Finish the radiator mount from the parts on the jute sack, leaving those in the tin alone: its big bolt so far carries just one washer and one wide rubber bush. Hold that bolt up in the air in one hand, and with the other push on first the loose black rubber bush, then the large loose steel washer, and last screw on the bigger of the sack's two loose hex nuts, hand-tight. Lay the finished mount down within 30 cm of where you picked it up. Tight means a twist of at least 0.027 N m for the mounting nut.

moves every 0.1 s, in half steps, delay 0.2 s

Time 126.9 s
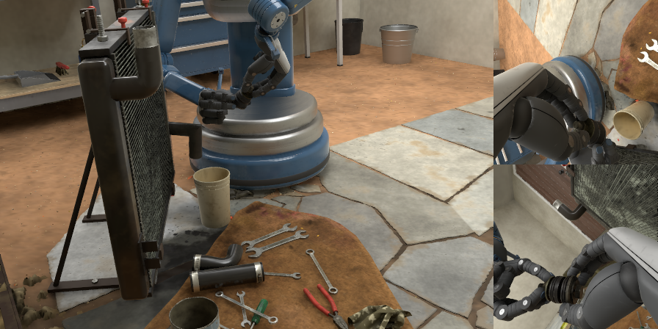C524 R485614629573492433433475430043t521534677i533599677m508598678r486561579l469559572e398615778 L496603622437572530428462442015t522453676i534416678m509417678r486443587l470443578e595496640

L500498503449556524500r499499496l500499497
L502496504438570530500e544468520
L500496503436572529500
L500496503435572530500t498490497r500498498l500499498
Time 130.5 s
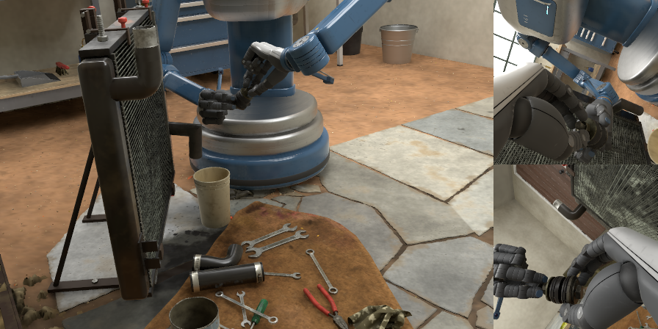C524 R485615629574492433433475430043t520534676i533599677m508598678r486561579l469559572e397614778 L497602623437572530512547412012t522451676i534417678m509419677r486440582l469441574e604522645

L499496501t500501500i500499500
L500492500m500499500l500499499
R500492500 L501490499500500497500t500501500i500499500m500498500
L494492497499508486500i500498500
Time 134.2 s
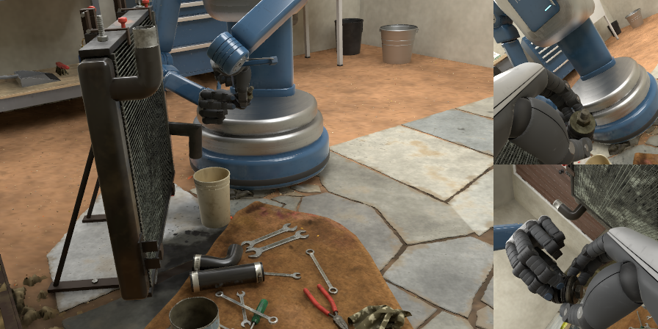C524 R485614629574492433433475430043t520534677i533599677m508598677r486561579l469559572e397614778 L490608625503591542505542409042t521465676i533403678m509401677r486443591l470445582e556513634

Lr500500496
Lr500499496l500499497
Lr500499496l500499497
hold
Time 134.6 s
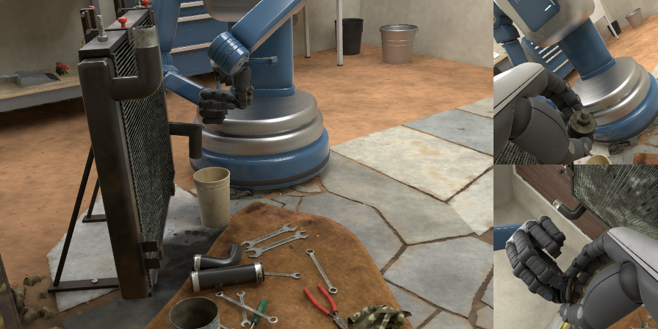C524 R485614629574492433433475430043t520534677i533599677m508598677r486561579l469559572e398614778 L490608625503591542505542409041t521464676i534403678m509401677r486443586l470443577e557513634

Rt506541487 Lr499499496l500499497
hold
L501496501
Lr500498499l500499499
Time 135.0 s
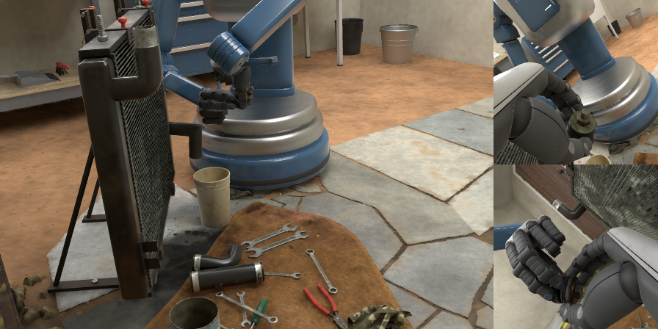C524 R485614629573492433433476430043t520534677i533599677m508598677r486561579l469559572e398614778 L490608625503591542505542409041t521464676i534403678m509401677r486442582l470442574e557513634

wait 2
Rt502521495i498488497m501491497 Lt505459486r499498499
Rt499500500i500499500m500499500
Rt500499500i500501500m500501500
hold
Rt500501500i500501500m500501500
Rt500501500i500501500m500501500
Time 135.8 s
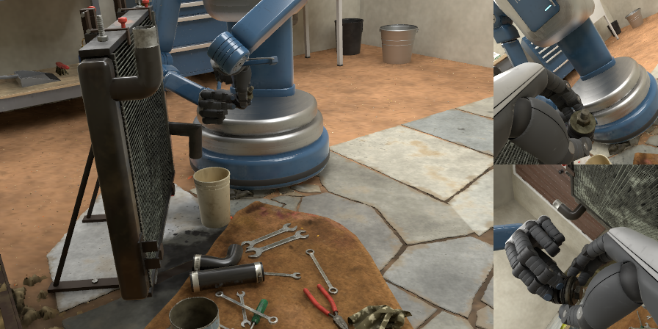C524 R485614629574492433433476430047t520531677i533600678m508598678r486561579l469559572e397614778 L490608625503591542505542409041t521464676i535403678m509401677r485439580l469441573e557513633

Rt500497499i500505500m500505500r500500501l500500501
Rt501492499i500509500m501510500r500499502l500499502
Rt501491499i500509500m501511500r500497509l501497507
Rt501495500m501505500r500498506l501498505
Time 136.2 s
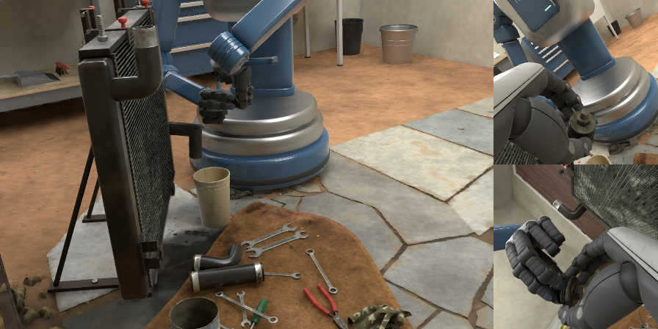C524 R485614629574492433433475430050t520530677i533602678m508601678r486561580l469559572e397614778 L490608625503591542505542409041t521464676i535403678m509402677r485439580l469441573e557513634

Rt500500501i500501500r500496506l501498508
Ri500499500r500498505l501499506
Lt506459486m499520493
Rr500500503
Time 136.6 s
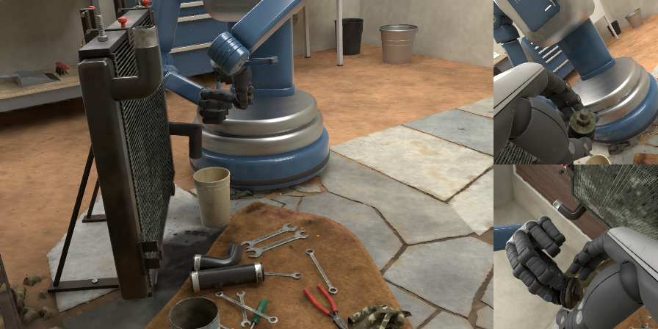C524 R485614629574491433433475430067t521522676i533611678m509610678r486558587l469556579e397614778 L490608625503591542505542409041t521464676i535403678m509402678r485439580l469441573e557513634

Rr500501502l500500501
Rr500501502
hold
L508486497
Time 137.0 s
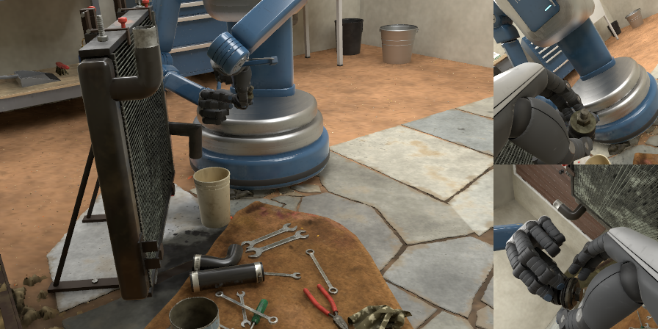C524 R485614629574492433433475430065t521523677i533610678m509610678r486556592l470555584e397614778 L490608625503591542505542409040t523465676i535403678m509403677r485439580l469441573e557513634

L525468490
L546466482496496504500
L561484477488490513500
L568518478481482524500
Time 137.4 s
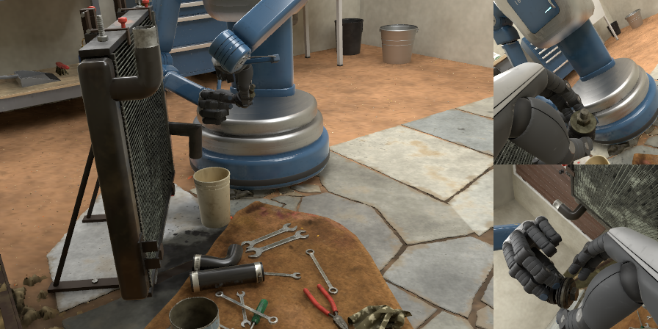C524 R485614629574491433433475430065t521523677i533610678m509610678r486557593l469555585e397614778 L492605624503591542505542409040t523465676i535403678m509403677r485439580l469441573e559511633

L566552481475474531500
L559574486473472535500t503458485i496522493m499518493
L551584492472472537500e627538542
L540594498473472535500e610548545
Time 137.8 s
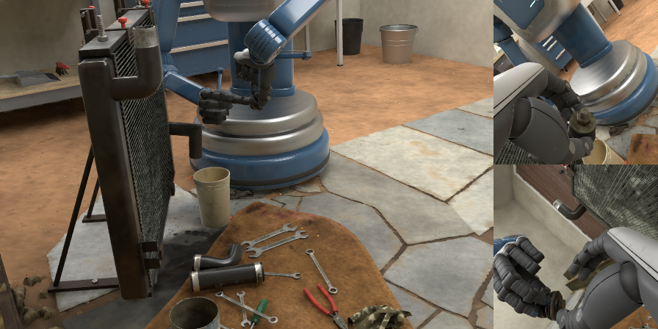C524 R485614629574492433433475430065t521523677i533610678m509609678r486557593l469555585e397614778 L504610618485595528511530405040t523465676i535403678m509403677r485439580l469441573e582509636

L523600507473474533500e590560546
L507602517476478530500e569568543
L489600525479480527500e546570536
L476600530483484522500
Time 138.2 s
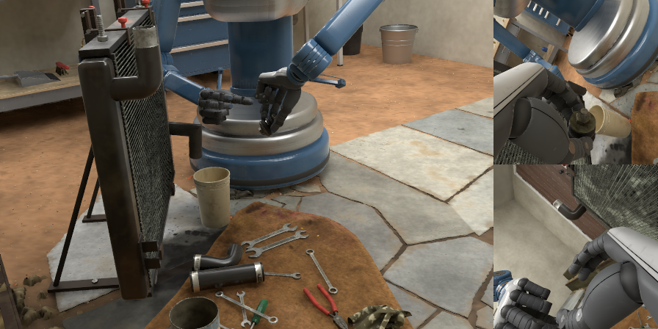C524 R485614629574492433433475430065t521523677i533610678m509609678r486557593l469555585e397614778 L511630616458590504524516404040t523464676i534403678m508403677r485439580l469441573e606518645

L468596533484486518500
L465596536484486518500
L464596537484486518500
L465596536487486518500t502459485
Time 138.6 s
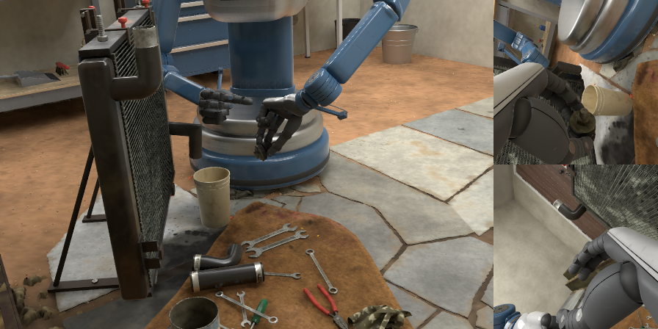C524 R485614629574492433433475430065t521523677i533610678m509609678r486557593l469555585e397615778 L506652620444582487534508406040t523464676i534403678m508403677r485439580l469441573e613533652

L465596536487486518500
L464598537484486518500
L464600537484486518500
L465598536485486516500
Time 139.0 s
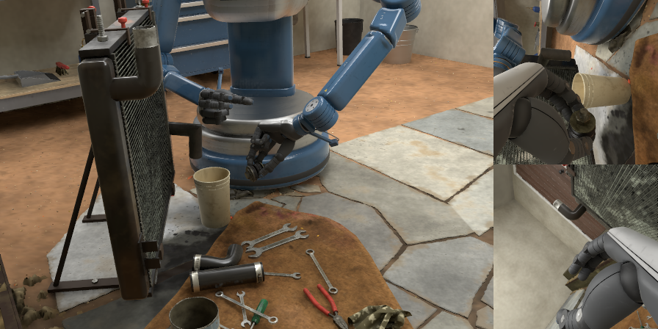C524 R485614629574492433433475430065t521523677i533610678m509609678r486557593l469555585e398615778 L498672626437573473543504410040t523464676i534403678m508403677r485439580l469441573e612552660

L465600533487488515500
L469598529489490512500e449596559
L474596523492492509500e439582550
L481588515493494505500
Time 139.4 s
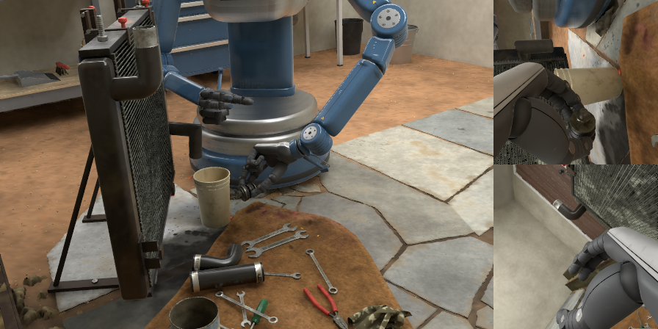C524 R485614629574492433433475430065t521523677i533610678m509609678r486557593l469555585e398615778 L490693632431561461550501414040t523464676i534403678m508403677r485439580l469441573e607575672

L484584512t501460486
L486576506
L489568506
L493552505
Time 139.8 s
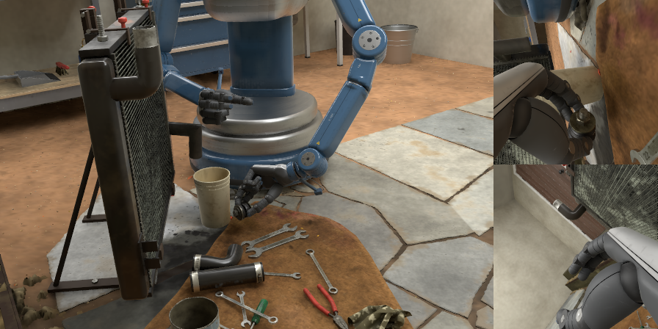C524 R485614629574492433433475430065t521523677i533610678m509609678r486557593l470555585e397614778 L486713635430556456553500415040t523464676i534403678m508403677r485439580l469441573e594590681

L496532502
L499516499
L499512501
L500508503
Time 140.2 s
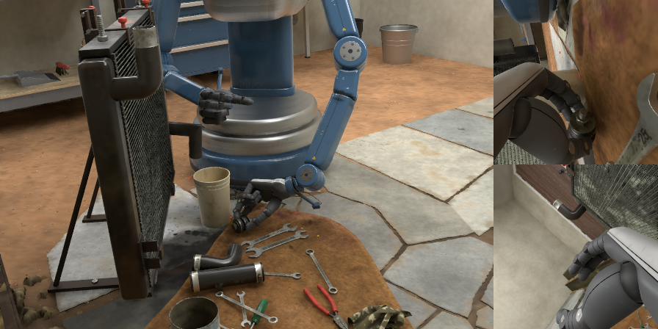C524 R485614629574492433433475430065t521523677i533610678m509609678r486557593l469555585e397614778 L485725635430556456554500416040t522464676i534403678m508403677r485439580l469441573e579598685

hold
hold
hold
L500500500t501479495i498512497m500510497
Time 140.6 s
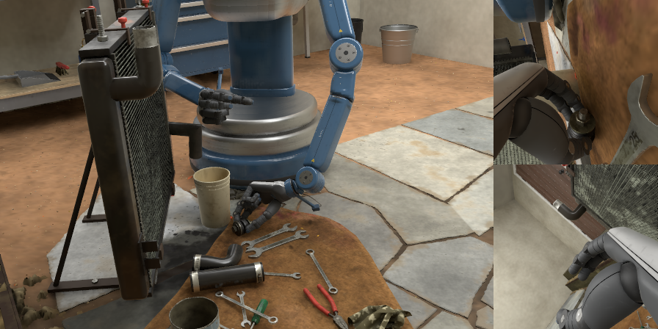C524 R485614629574492433433475430065t521523677i533610678m509609678r486557593l469555585e397614778 L485727635431556455554500416040t521464676i534403678m508402677r485439580l469441573e577598686

Lt501500500i500500501m500501500
Lt500501500i500499500m500499500
hold
Lt500499500i500499500m500499500
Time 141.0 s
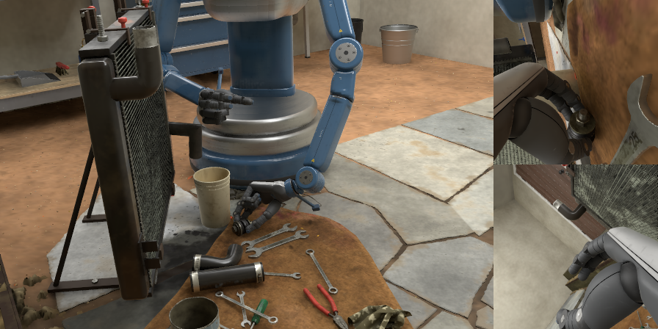C524 R485614629574492433433475430065t521523677i533610678m509609678r486557593l469555585e397614778 L485727635431557455554500416043t521466676i534402679m508402678r485439580l469441573e577598686

Lt501500500i500499500m500499500
L499498501t501503500i500495500m500495500r500500501l500500501
Lt500508499i500492499m501491500r500500504l500500504
Lt500511500i499492500m501491501r500501506l501503507
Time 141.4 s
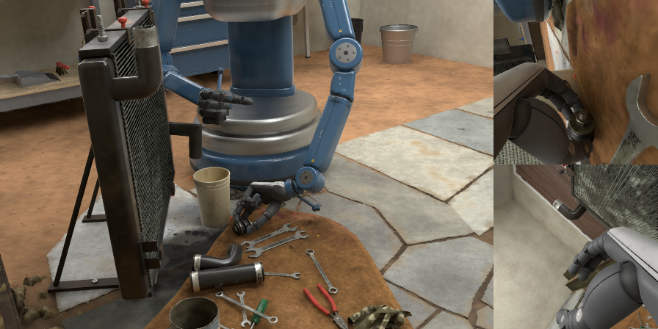C524 R485614629574492433433475430065t521523677i533610678m509609678r486557593l469555585e397614778 L485727635431557455554499416047t522468677i534400678m508399678r485439580l469441573e577599686

Lt500506500m501495500r501505507l501502504
Lm500499500r500503507l501503506
Lt500498500m500501500r500501506l501501505
L507490504r500499505l501502504
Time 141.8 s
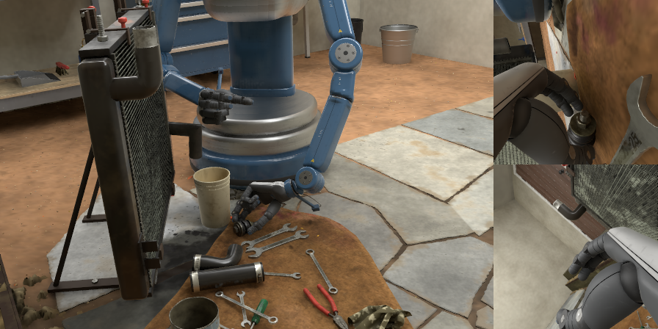C524 R485614629574492433433475430065t521523677i533610678m509609678r486557593l469555585e397614778 L485727635431557455554499416064t521477676i533392678m509391678r486443587l469443579e577599686

L518474510r500500503l501500502
L529460518l501500502
L535452521
L538442524
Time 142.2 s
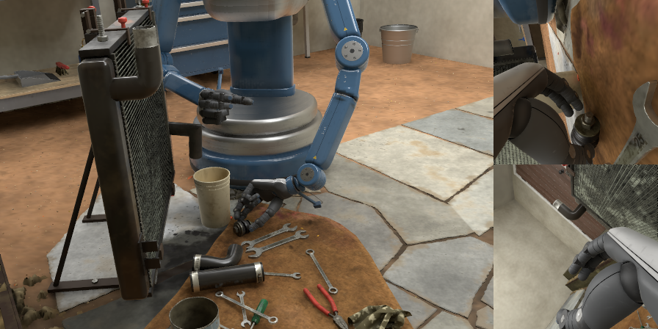C524 R485614629574492433433475430065t521523677i533610678m509609678r486557593l469555585e397614777 L488723637431557455554499416062t522475676i533392678m509392678r486443593l470445584e587596685

L540428525
L541418526
L542416528
L541422526
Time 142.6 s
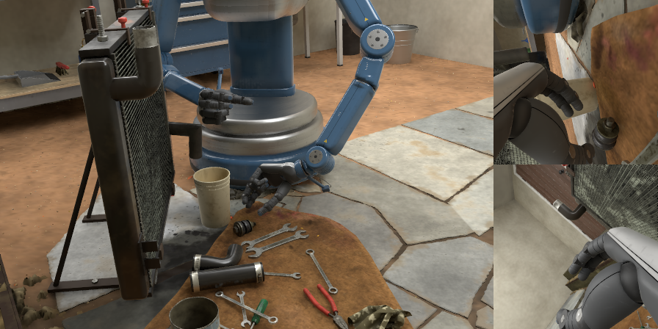C524 R485614629574492433433475430065t521523677i533610678m509609678r486557593l469555585e397614777 L495710642432557455555499416062t522475676i533392678m509392678r486443594l470445585e603589685

L534432522e561452498
L520452513
L509478505
hold
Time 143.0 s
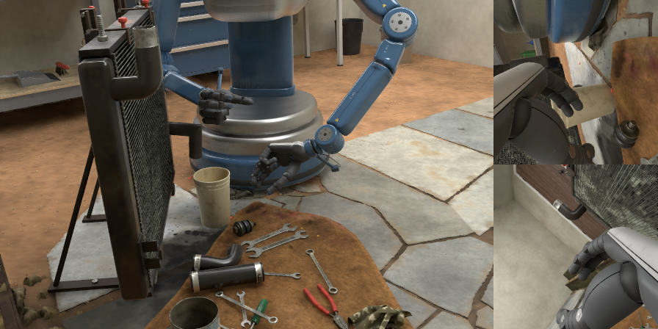C524 R485614629574492433433475430065t521523677i533610678m509609678r486557593l470555585e397615777 L503695647432557455554499416062t522475676i533392678m509392678r486443594l470445585e621577686

hold
hold
hold
L499498499
hold
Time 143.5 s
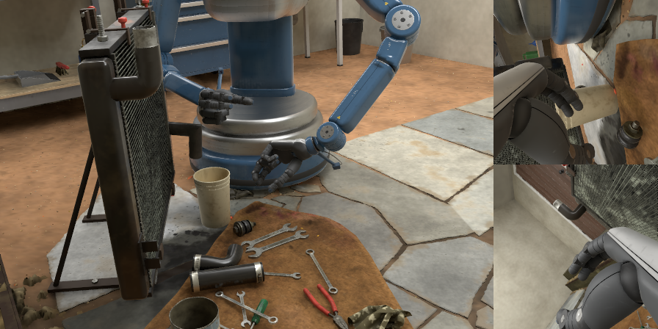C524 R485614629574492433433475430065t521523677i533610678m509609678r486557593l469555585e397615778 L504694648431557455554500416062t522475676i533392678m509392678r486443594l470445585e623575685

L499498499
hold
hold
hold
hold
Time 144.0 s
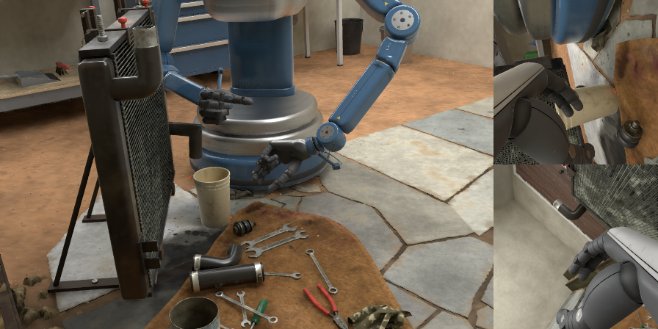C524 R485614629574492433433475430065t521523677i533610678m509609678r486557593l469555585e397615778 L504694647431557455554500416062t522475676i533392678m509392678r486443594l470445585e623575685

hold
hold
hold
hold
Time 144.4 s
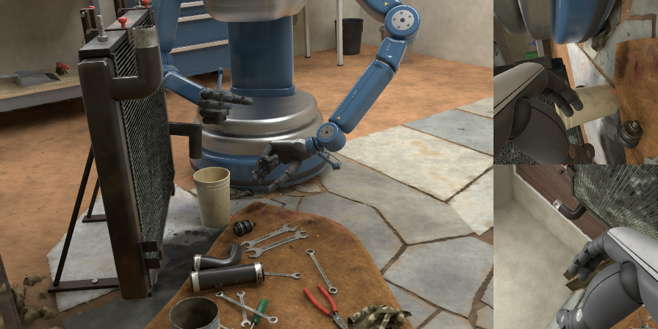C524 R485614629574492433433475430065t521523677i533610678m509609678r486557593l469555585e397615778 L504694647431557455554500416062t522475676i533392678m509392678r486443594l470445585e623575685

done
